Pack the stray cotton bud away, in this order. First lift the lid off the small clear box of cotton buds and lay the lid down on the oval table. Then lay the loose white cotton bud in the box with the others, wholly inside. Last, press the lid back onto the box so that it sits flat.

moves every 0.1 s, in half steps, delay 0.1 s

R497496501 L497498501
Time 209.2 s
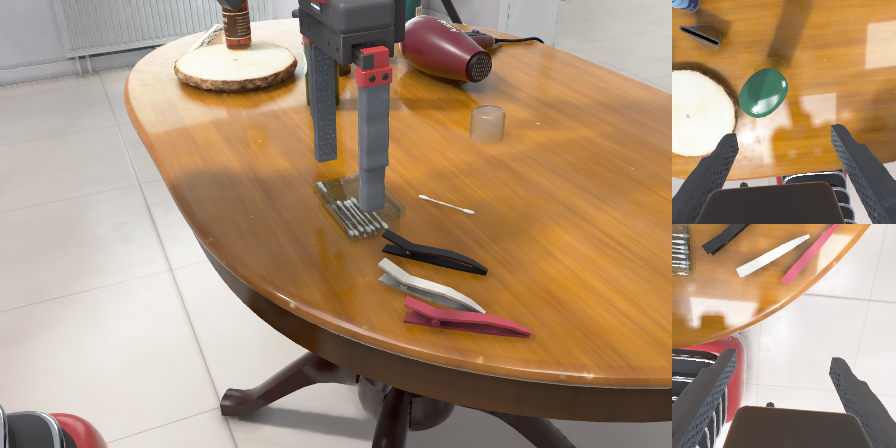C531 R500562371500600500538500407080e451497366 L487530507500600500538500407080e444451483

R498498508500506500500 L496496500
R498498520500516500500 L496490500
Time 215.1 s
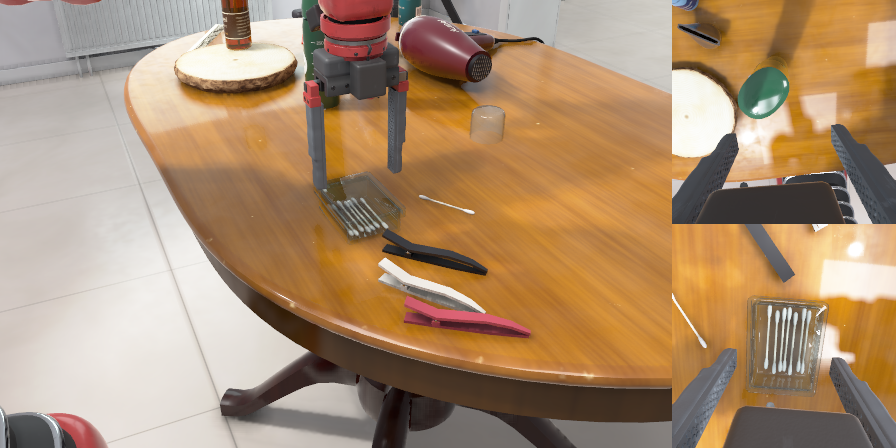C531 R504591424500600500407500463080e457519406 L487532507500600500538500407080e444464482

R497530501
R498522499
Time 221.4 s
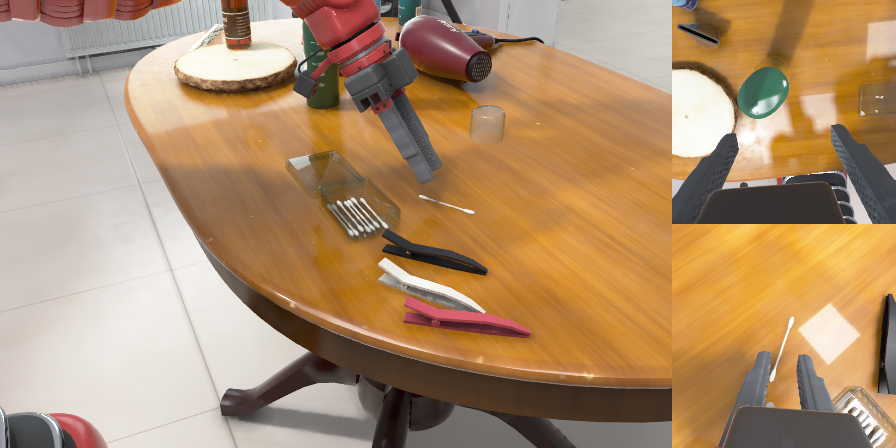C531 R526593432549585480461500408022e448530422 L487532507500600500538500407080e444464482

R500498500
hold
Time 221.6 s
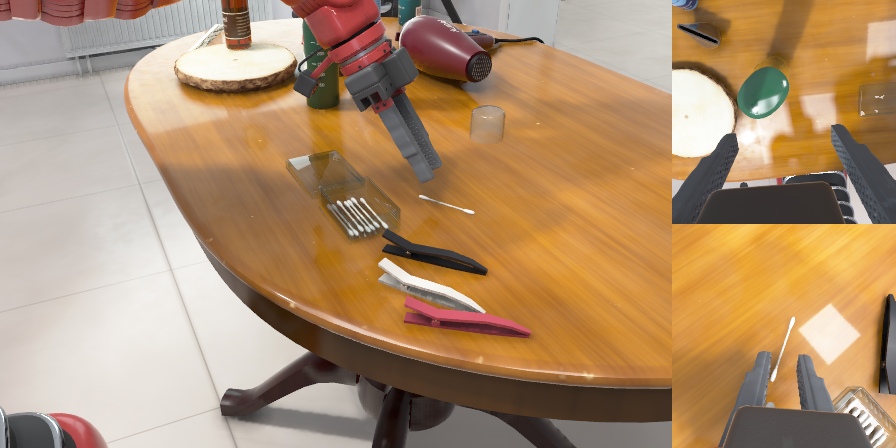C531 R526593432549585480461500408022e448530422 L487532508500600500538500407080e444464482

R498498499
R499500497
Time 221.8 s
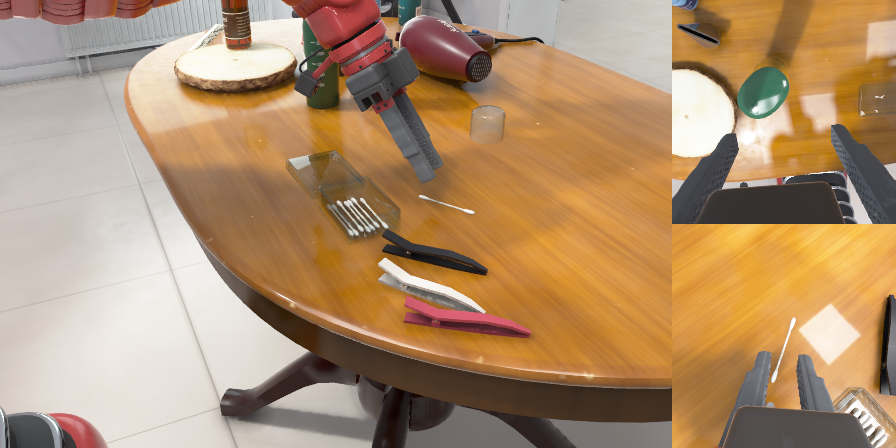C531 R526593432549585480461500408022e449530423 L487532508500600500538500407080e444464482

R506514494500498500500
R514526492
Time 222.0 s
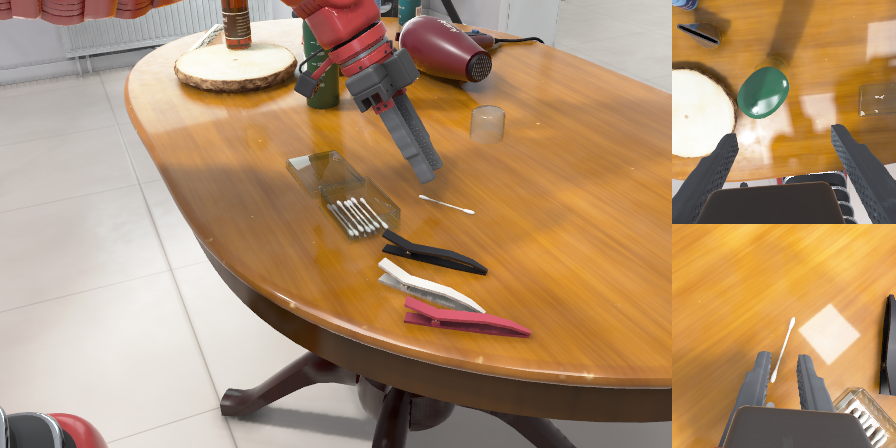C531 R527593432549585480461500408022e449530423 L487532508500600500538500407080e444464482

R517536489498498499500
R519532490
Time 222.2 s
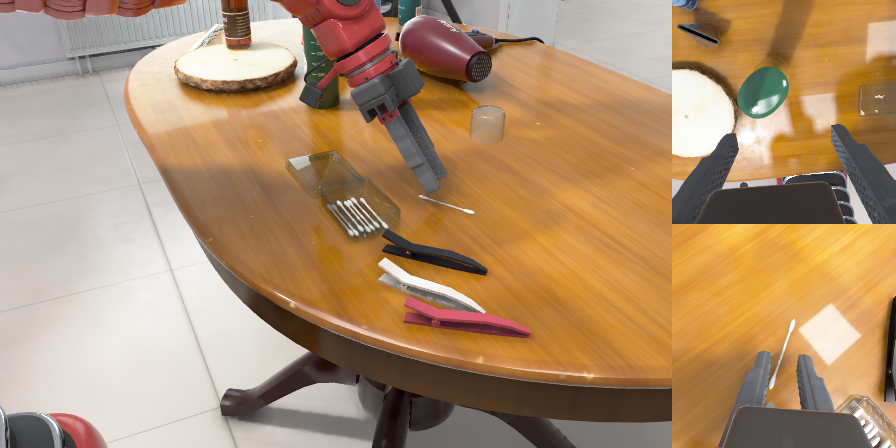C531 R529598430549585480462500408022e450530425 L487532507500600500538500407080e444464482

R515524494
R509518496
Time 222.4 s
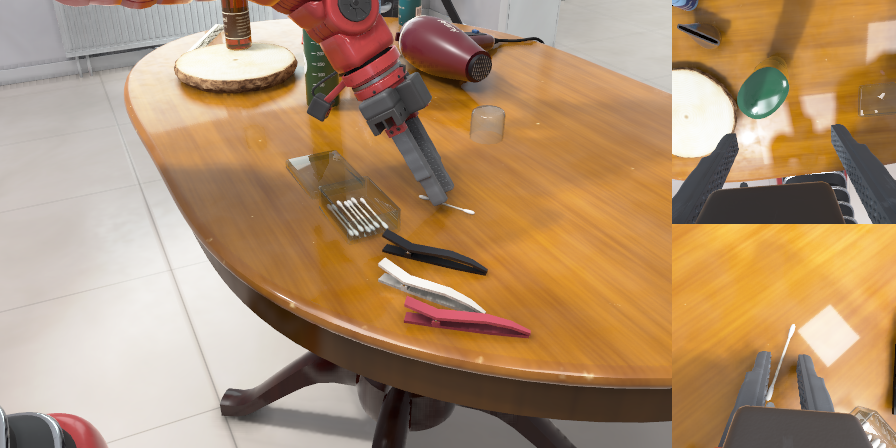C531 R530600429549585479462499407022e451529427 L487532508500600500538500407080e444464482

R504508497
hold
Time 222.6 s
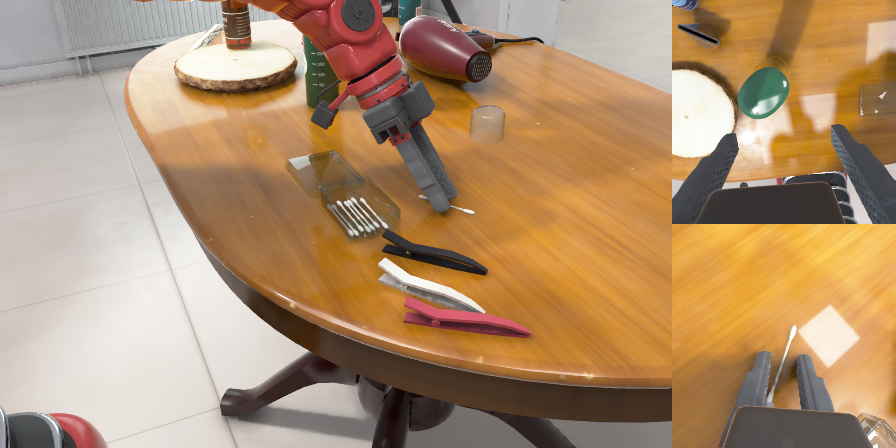C531 R531602430549585480462499407022e452528429 L487532508500600500538500407080e444464482

R499500497
hold
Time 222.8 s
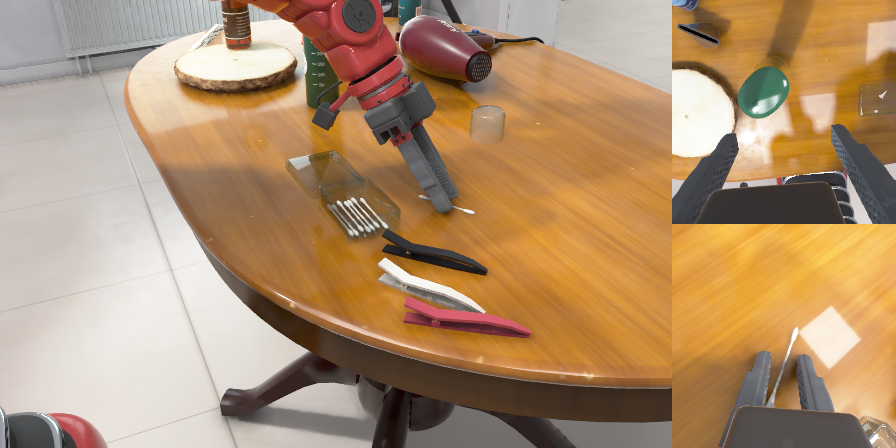C531 R532602430549585480463500407022e452528430 L487532508500600500538500407080e444464482

R497500496500500500478
hold
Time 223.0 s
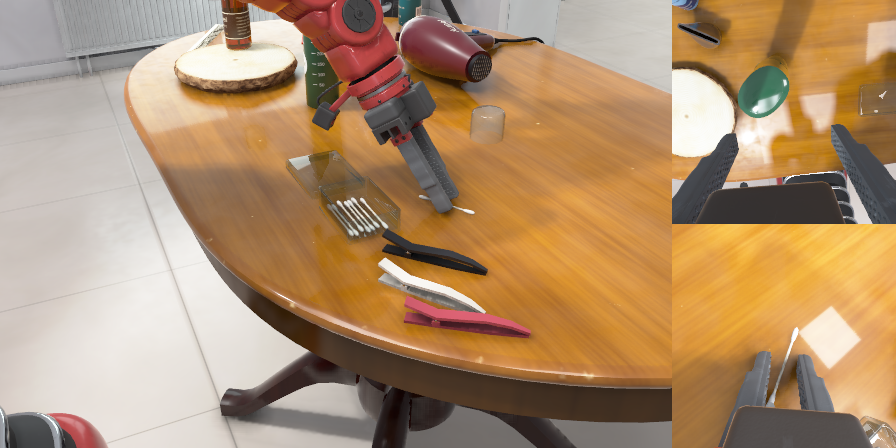C531 R532602430549585480463500407022e452528430 L487532508500600500538500407080e444464482

hold
hold
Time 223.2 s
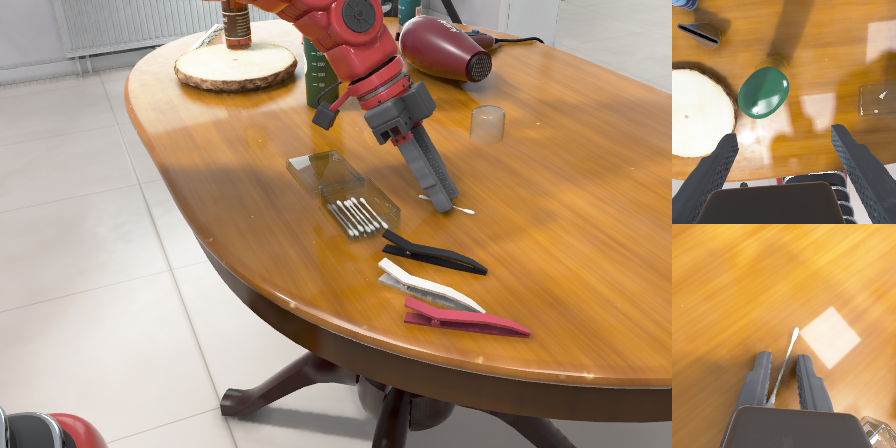C531 R532602430549585480463500407014e452528430 L487532508500600500538500407080e444464482

hold
hold
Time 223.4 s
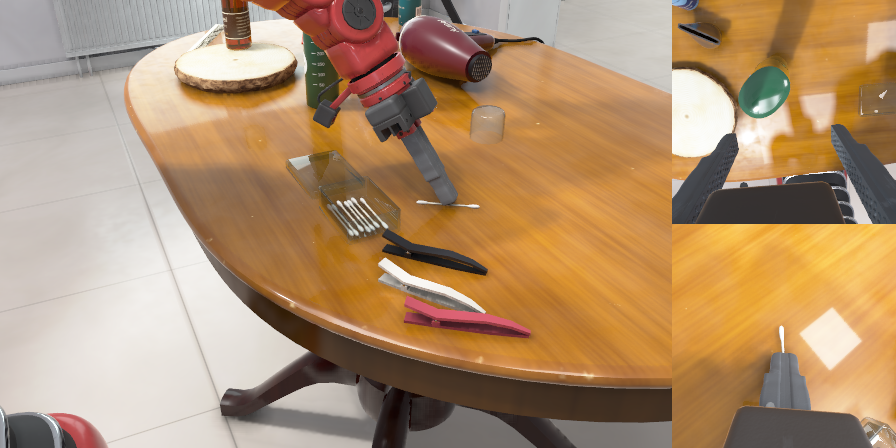C531 R532601430550584480463500407000e452527430 L486532508500600500538500407080e444464482

hold
hold
